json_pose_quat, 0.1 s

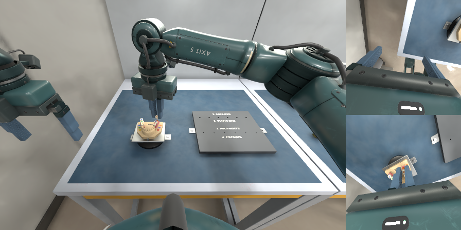R 430 49 87, -1 0 -100, -28 -96 0, 9. L 311 277 124, 0 0 -100, 0 -100 0, 110. Base. Head 0 40. Camera 114 0 346, 77 0 -64, 0 -100 0
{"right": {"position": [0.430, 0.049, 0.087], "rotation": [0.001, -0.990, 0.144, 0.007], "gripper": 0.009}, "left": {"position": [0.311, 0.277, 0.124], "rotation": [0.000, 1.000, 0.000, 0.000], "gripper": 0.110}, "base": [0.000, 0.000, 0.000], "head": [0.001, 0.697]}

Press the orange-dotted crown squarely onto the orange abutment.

{"right": {"position": [0.430, 0.049, 0.084], "gripper": 0.000}}
